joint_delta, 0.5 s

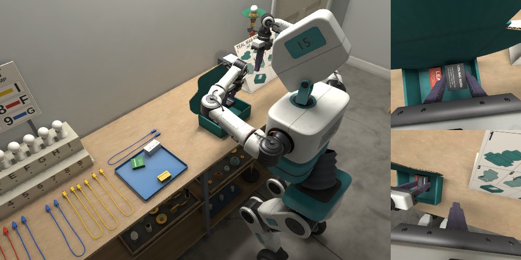R joints 110 52 -84 87 -70 105 -138, 473 -268 963, 1 18 -98, -1 -98 -18, 0. L joints 97 0 -88 78 -99 90 -103, 511 -66 839, 27 0 -96, 0 -100 0, 56. Torso joints 202. Base. Camera -308 919 1858, 54 -48 -69, -71 -71 -6

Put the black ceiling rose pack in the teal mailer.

R500500500500500500500501 L442503451513452443522510 B500500500
